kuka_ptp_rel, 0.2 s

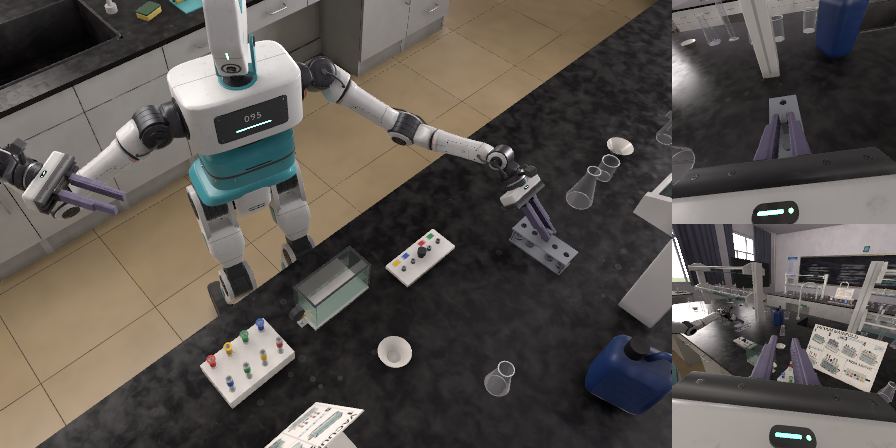R joints -2 61 67 110 -54 89 -17, 346 -390 453, 66 73 -17, 73 -68 -9, 26. L joints 42 42 4 50 -138 47 -18, 680 655 92, 79 22 -58, 26 -96 0, 16. Torso joints 360. Base. Camera 1233 -341 1357, -54 30 -79, 47 88 1

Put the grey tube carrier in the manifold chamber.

L: GRIP(0.0)
